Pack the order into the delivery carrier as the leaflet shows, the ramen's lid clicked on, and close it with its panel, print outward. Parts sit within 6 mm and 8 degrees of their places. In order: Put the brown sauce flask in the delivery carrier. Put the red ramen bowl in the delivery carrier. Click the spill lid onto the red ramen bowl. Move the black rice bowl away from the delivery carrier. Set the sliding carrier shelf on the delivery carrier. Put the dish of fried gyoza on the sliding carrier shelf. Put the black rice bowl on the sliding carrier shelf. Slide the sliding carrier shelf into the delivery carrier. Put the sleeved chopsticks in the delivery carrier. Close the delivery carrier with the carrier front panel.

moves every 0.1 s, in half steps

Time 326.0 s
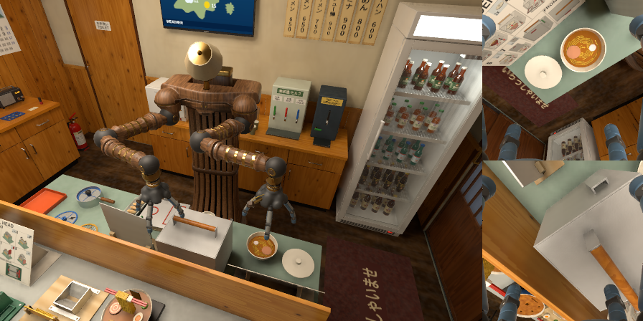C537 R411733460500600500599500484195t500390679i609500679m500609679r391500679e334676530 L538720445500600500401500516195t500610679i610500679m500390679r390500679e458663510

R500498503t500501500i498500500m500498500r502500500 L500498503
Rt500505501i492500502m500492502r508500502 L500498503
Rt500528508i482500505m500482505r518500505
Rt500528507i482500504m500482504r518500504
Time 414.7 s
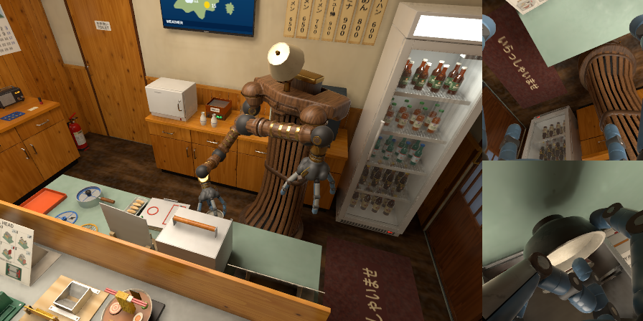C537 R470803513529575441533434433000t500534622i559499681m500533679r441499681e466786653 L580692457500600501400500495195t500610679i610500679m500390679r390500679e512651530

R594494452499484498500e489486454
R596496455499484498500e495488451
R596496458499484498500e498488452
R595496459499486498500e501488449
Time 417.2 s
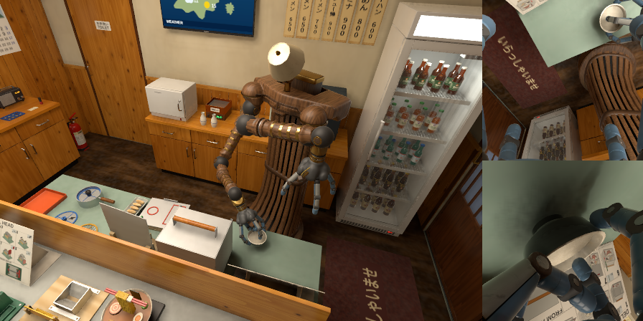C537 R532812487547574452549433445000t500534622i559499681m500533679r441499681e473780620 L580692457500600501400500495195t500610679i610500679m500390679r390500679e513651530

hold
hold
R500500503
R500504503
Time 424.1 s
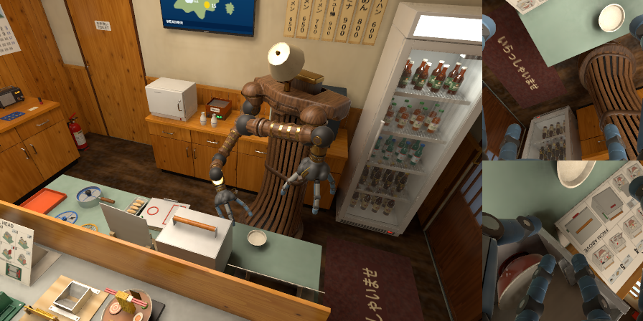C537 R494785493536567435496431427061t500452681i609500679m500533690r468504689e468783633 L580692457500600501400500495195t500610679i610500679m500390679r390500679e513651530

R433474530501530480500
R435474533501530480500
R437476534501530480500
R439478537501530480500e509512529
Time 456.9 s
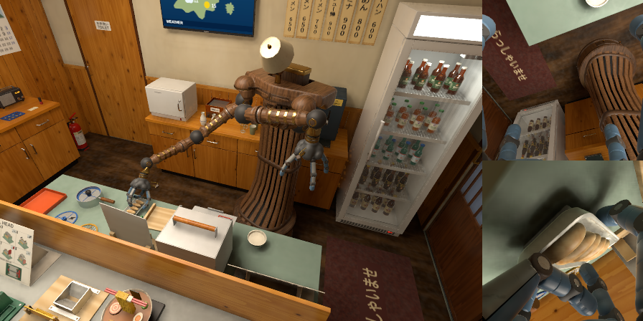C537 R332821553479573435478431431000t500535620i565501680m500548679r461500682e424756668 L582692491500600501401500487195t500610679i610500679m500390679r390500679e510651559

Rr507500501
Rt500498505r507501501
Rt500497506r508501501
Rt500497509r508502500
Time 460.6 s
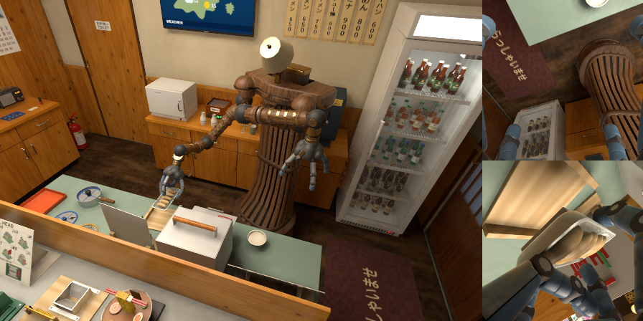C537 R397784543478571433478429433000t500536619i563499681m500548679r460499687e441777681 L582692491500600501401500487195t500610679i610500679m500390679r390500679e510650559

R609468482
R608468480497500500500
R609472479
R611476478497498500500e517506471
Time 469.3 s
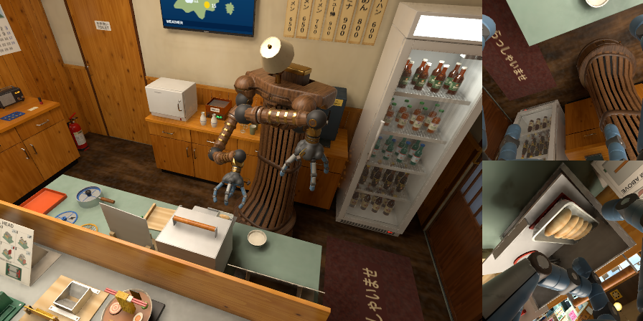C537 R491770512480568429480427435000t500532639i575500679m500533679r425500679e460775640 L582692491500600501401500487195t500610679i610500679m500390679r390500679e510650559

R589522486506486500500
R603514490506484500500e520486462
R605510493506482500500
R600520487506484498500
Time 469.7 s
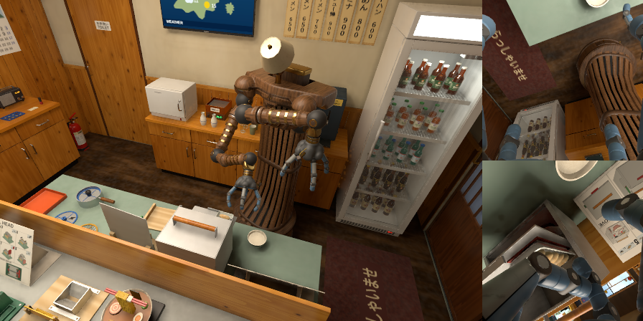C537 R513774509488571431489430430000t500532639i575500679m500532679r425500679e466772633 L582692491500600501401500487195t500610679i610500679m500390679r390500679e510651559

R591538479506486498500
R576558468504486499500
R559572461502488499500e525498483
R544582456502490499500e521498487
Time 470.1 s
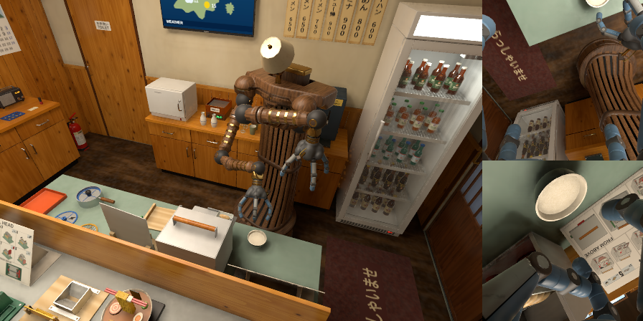C537 R529788501494574433494432426000t500532639i575500679m500532679r425500679e473771627 L582692491500600501401500487195t500610679i610500679m500390679r390500679e510651559

R531582457502492499500e522500489
R519564467e517502493
R511540479499496498500e510502496
R503518492e503500500
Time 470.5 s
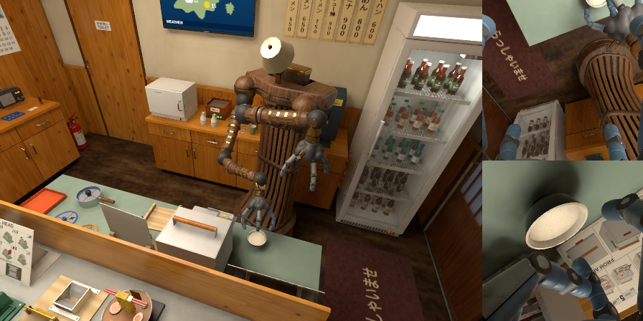C537 R534801494497575433497433426000t500532639i575500679m500532679r425500679e477771624 L582692491500600501401500487195t500610679i610500679m500390679r390500679e510651559

hold
hold
hold
R499512496
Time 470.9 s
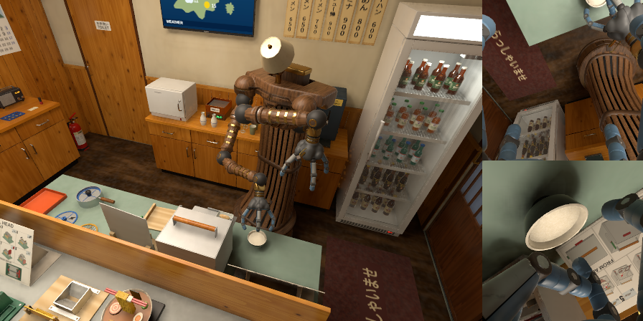C537 R534801494497574433497433426000t500532639i575500679m500532679r425500679e477771624 L582692491500600501401500487195t500610679i610500679m500390679r390500679e510650559

R499526490
R498542483
R497550479
R498544480
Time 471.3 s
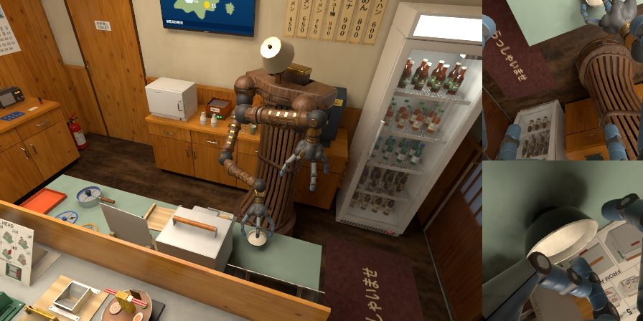C537 R533811489497575433497433426000t500532639i575500679m500532679r425500679e480772624 L582692491500600501401500487195t500610679i610500679m500390679r390500679e510650559

R499532487
R499520493
R499510498
hold
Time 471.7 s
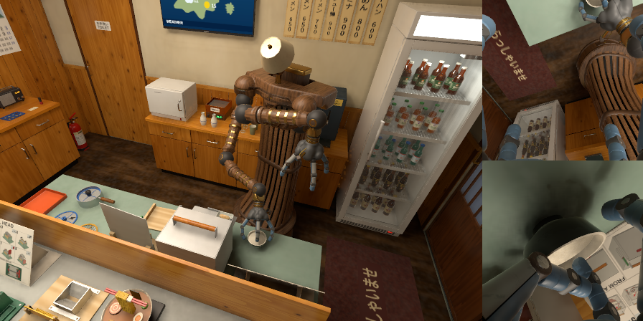C537 R533816487497574433497433426000t500532639i575500679m500532679r425500679e481772623 L582692491500600501401500487195t500610679i610500679m500390679r390500679e510650559

R500498503
R498498501498502501500t500500501
hold
Rt500500502
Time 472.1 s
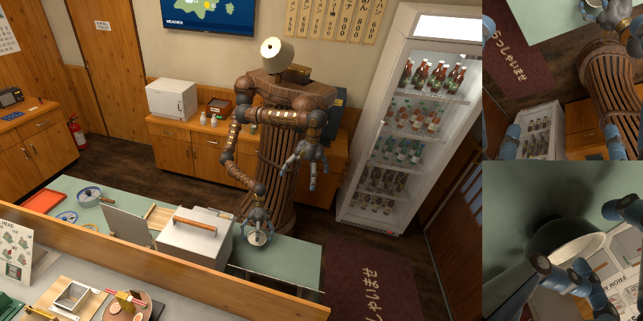C537 R533816487496574433496433426000t500532639i575500679m500532679r425500679e482772623 L582692491500600501401500487195t500610679i610500679m500390679r390500679e510650559

Ri487500500r515500500
Rt500499502r514500500
Rt500499502i487500500r513500500
Rt500499503i488500500r512500500
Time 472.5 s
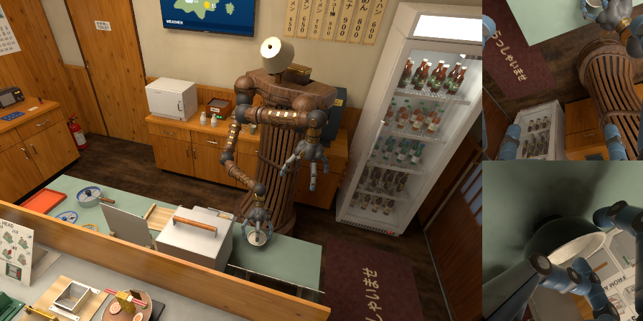C537 R533816487496574433496433426000t500532642i561500679m500532679r440500679e482772623 L582692491500600501401500487195t500610679i610500679m500390679r390500679e510650559

Ri489500500r512500500
Rt500500502i489501500r512500500
Rt500500502i488501500r513500499
hold
hold
Ri487500498r512500498
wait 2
R501494502
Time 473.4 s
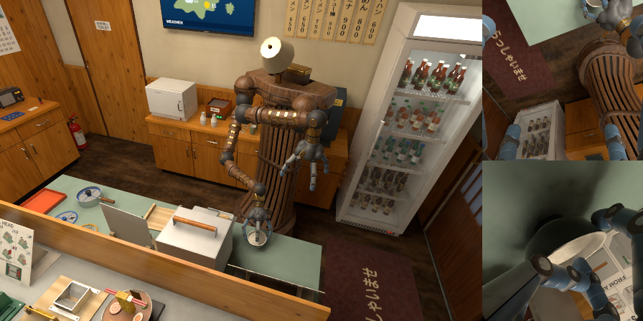C537 R533815487496574433496433426000t500531645i560500681m500532679r442500681e482772623 L582692491500600501401500487195t500610679i610500679m500390679r390500679e510650559

R501484502e492490491
R500460503
R500440503
R501442504
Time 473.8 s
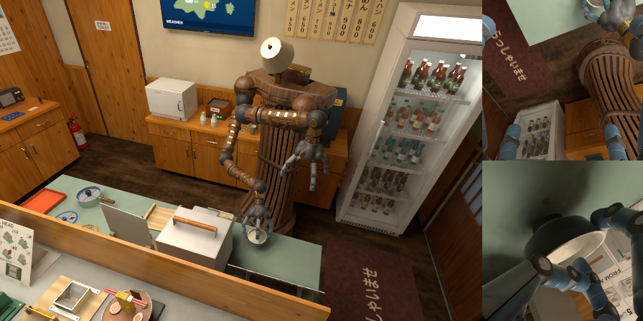C537 R533809487496574433496433426000t500531645i560499681m500532679r441499681e480770622 L582692491500600501401500487195t500610679i610500679m500390679r390500679e510651559

R501456504
R500476503
hold
hold
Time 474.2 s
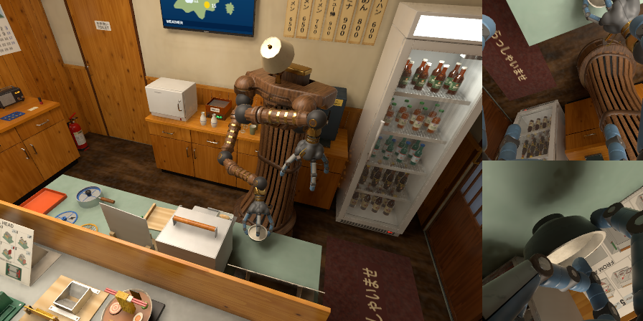C537 R533803487496574433496433426000t500531645i560499681m500532679r441499681e479769620 L582692491500600501401500487195t500610679i610500679m500390679r390500679e510651559

hold
R494480508
R483462514500504500500
R472436522499508498500e479490500
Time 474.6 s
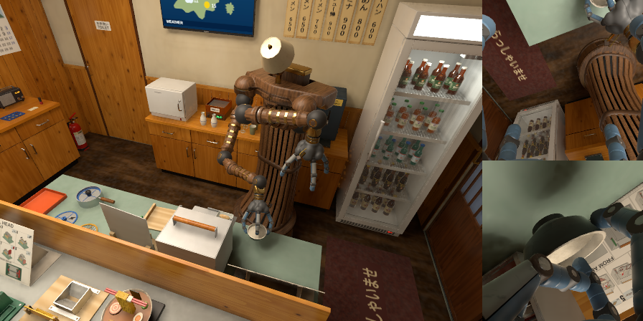C537 R531799488496574433495433426000t500531645i560499681m500532679r441499681e478768621 L582692491500600501401500487195t500610679i610500679m500390679r390500679e510651559

R464418529499510498500e472486498
R454408532500512500500e472484498
R451410535500514500500e473484497
R442412534500516500500e472482498
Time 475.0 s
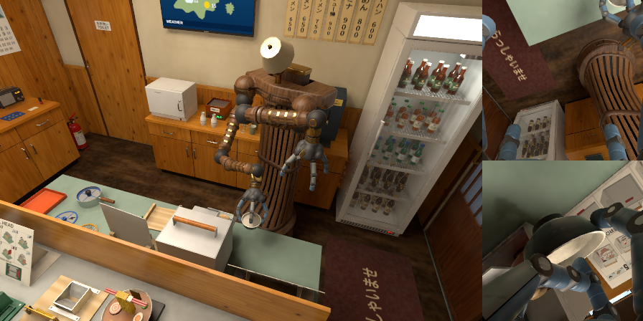C537 R522781494490573433489432428000t500531645i560499681m500532679r441499681e472766621 L582692491500600501401500487195t500610679i610500679m500390679r390500679e510650559

R437418534500516500500e472482498
R428426534500518500500e470484502
R421436534500520500500e470488505
R411452535498522501500e469494514
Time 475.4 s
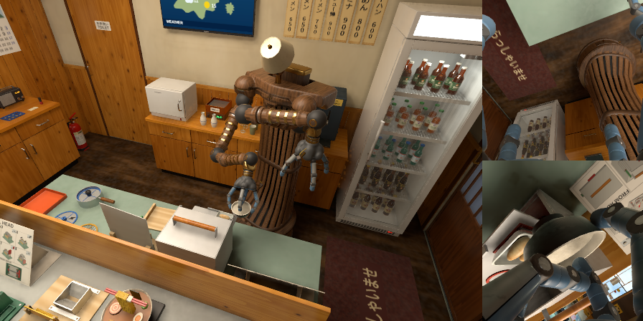C537 R506766501482573434479432430000t500531645i560499681m500532679r441499681e465764623 L582692491500600501401500487195t500610679i610500679m500390679r390500679e510650559

R406466535498524501500e470500521
R403484535500524500500e471506528
R400502534500524500500e474514534
R401518533498522501500e477520541
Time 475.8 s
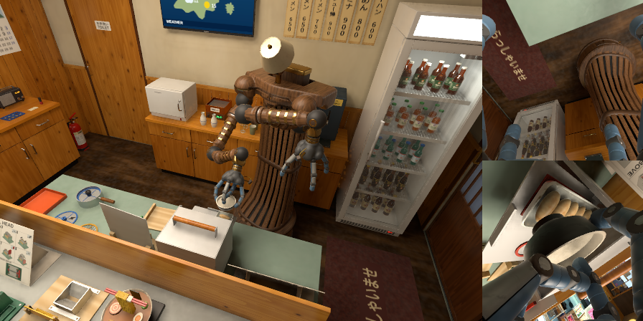C537 R484762508471572437467431435000t500531645i560499681m500532679r441499681e459765629 L582692491500600501401500487195t500610679i610500679m500390679r390500679e510650559

R403526535498522501500e481524546
R407534536499522498500e486528547
R411536532497520500500e490526546
R421532510498514501500e490512528
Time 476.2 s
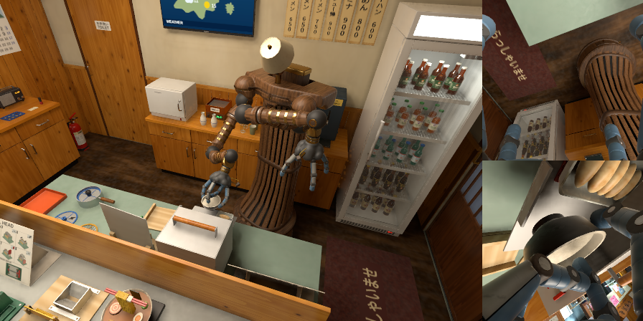C537 R463770515462572441457430442000t500531645i560499681m500532679r441499681e456772640 L582692491500600501401500487195t500610679i610500679m500390679r390500679e510650559

R433524481501510502500e490494504
R447514458e490478479
R463508445498502501500e489470470
R471508446
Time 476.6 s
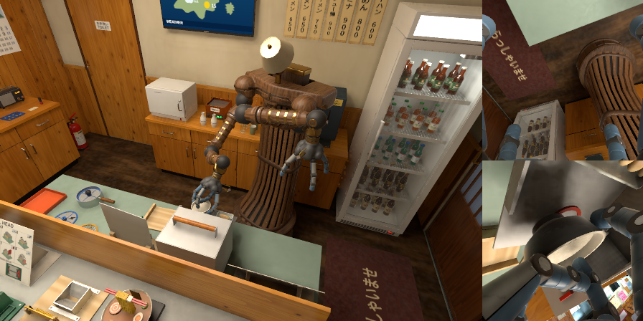C537 R451775507459572444455431444000t500531645i560499681m500532679r441499681e454768637 L582692491500600501401500487195t500610679i610500679m500390679r390500679e510650559

R473508454
R479506470
R490506485
hold
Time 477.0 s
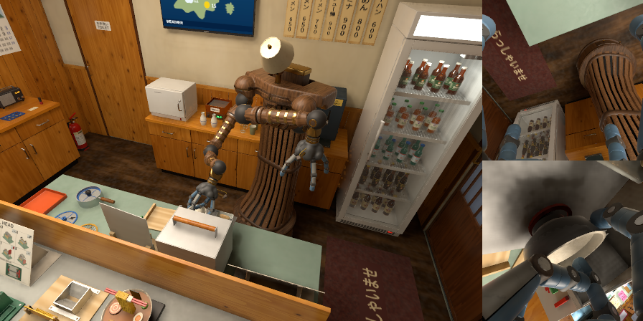C537 R446777499459572444455430444000t500531645i560499681m500532679r441499681e454765634 L582692491500600501401500487195t500610679i610500679m500390679r390500679e510650559

hold
hold
R500496503
R500498503
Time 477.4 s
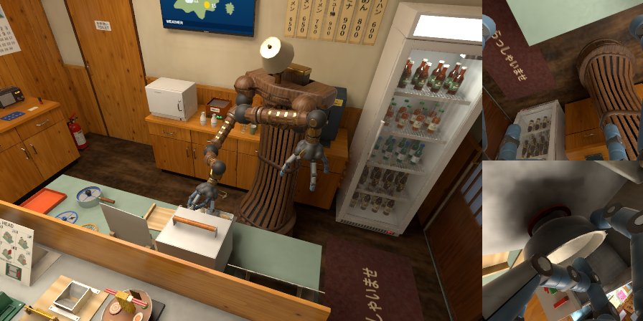C537 R446777499459571443455430444000t500531645i560499681m500532679r441499681e454765634 L582692491500600501401500487195t500610679i610500679m500390679r390500679e510650559

R500502503
R501506504
R500506506
R500506506501500502500
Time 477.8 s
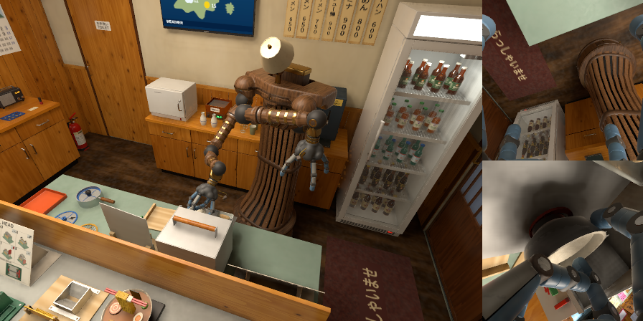C537 R446779499459571443456430444000t500531645i560500681m500532679r441500681e454766634 L582692491500600501401500487195t500610679i610500679m500390679r390500679e510650559

R500504503
hold
hold
Ri514500500m500508499r485500500
Ri517500501r483500501
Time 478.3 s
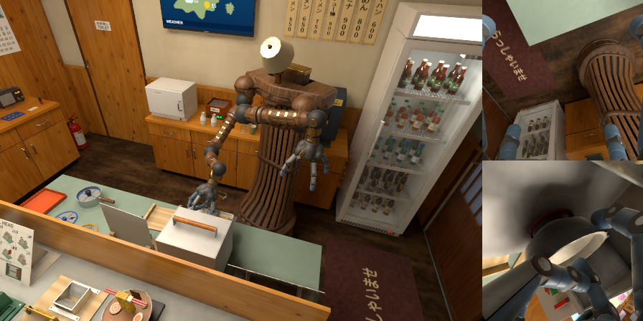C537 R446779499459571444456430444000t500532645i561500681m500534679r440501681e454766634 L582692491500600501401500487195t500610679i610500679m500390679r390500679e510650559

Ri518500500m500509500r482500501
R500502503i509500500m500510501r490500499
Ri500500499r498500499
Ri496500500r502500499
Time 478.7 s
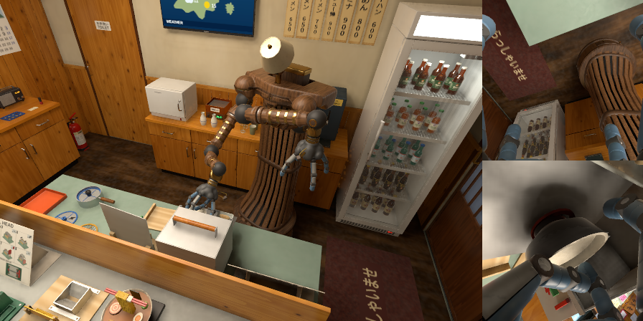C537 R446780499459572444456430444000t500532645i577500682m500546679r423501681e454766634 L582692491500600501401500487195t500610679i610500679m500390679r390500679e510650559

Ri496500500r503500500
Ri497500500
hold
hold
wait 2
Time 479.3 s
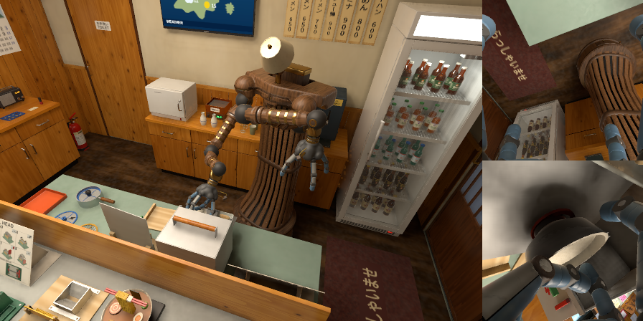C537 R446780499459572444456430444000t500532644i573500681m500547679r426501681e454766634 L582692491500600501401500487195t500610679i610500679m500390679r390500679e510650559

hold
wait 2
R502494506
R508486512
R516474521
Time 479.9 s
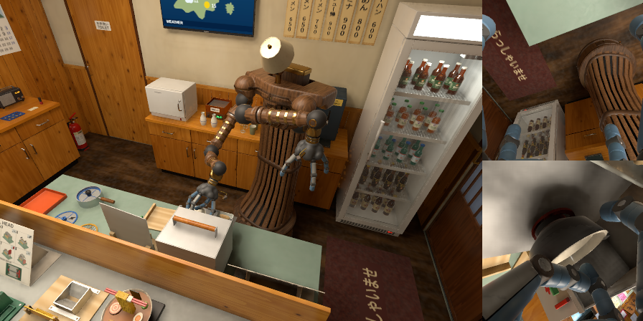C537 R447779500459572444456430444000t500532645i573500681m500547679r426501681e454766634 L582692491500600501401500487195t500610679i610500679m500390679r390500679e510650559

R521464530
R528462544498496501500i501500499r500500499e492506515
R536466556498492501500i501500498
R542474567500486500500i502500498r499499498
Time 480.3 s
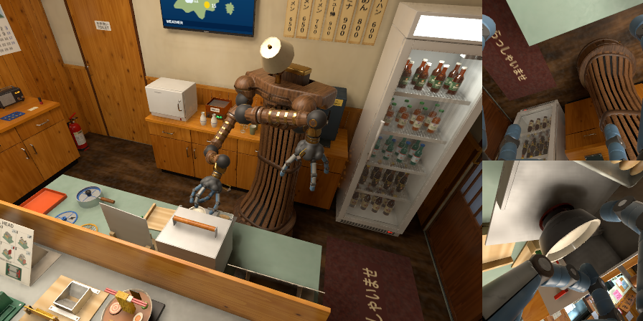C537 R453771509460571442458429443000t500531645i573500680m500547679r426501680e453769639 L582692491500600501401500487195t500610679i610500679m500390679r390500679e510650559

R544480568502484499500
R533486553502488499500
R523492536501492502500e496508520
R510496518501496502500e494500508
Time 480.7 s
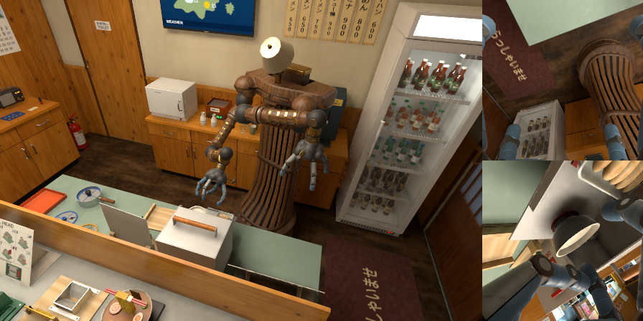C537 R461768520466571438464429439000t500531645i574500679m500547679r425500679e454774646 L582692491500600501401500487195t500610679i610500679m500390679r390500679e510650559

R502498506502498499500
hold
hold
Rt500499493m500491500
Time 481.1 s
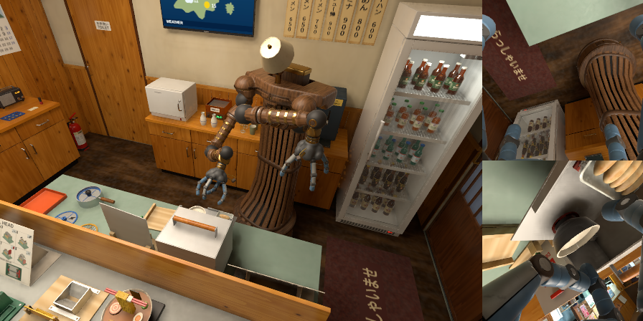C537 R461768520467571438464430439000t500531645i575500679m500547679r425500679e453774646 L582692491500600501401500487195t500610679i610500679m500390679r390500679e510651559

Rt500502487m500492501
Rm500491501
Rt500501494m500491499
Rt500501495
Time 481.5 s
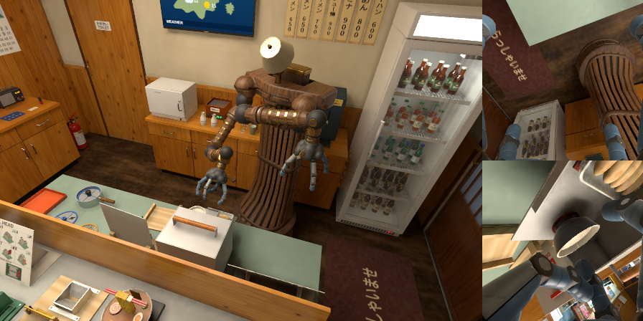C537 R461768520467571438464430439000t500533632i575500679m500537680r425500679e453774646 L582692491500600501401500487195t500610679i610500679m500390679r390500679e510650559

Rt500501495
Rt500501494m500498500
Rt500501494
Rt500500495
